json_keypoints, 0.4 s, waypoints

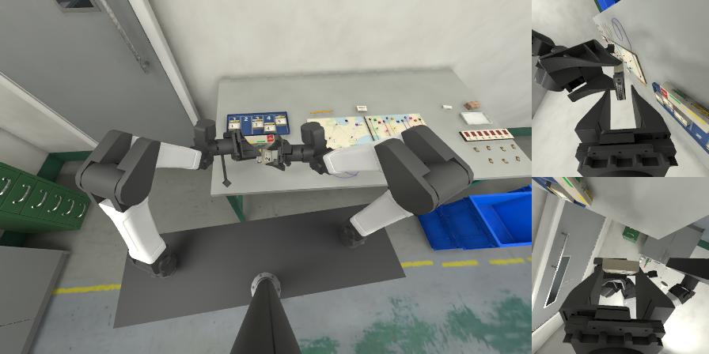R 383 -74 129, 32 88 -34, -92 21 -32, 54. L 389 -29 140, 14 -96 -25, 37 29 -88, 36. Camera 16 -9 706, 44 -6 -89, -14 -99 0
{"right": {"points": [344.4, -180.3, 169.7, 417.2, -82.1, 141.0, 348.9, -66.2, 117.3]}, "left": {"points": [371.9, 85.8, 170.5, 399.3, -21.0, 115.6, 378.6, -37.1, 165.1]}}

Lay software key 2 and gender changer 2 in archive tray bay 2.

{"right": {"points": [344.1, -188.9, 166.3, 415.8, -92.9, 133.6, 356.8, -76.5, 115.0]}, "left": {"points": [374.7, 117.1, 188.4, 405.8, 10.9, 134.1, 385.1, -5.6, 183.3]}}
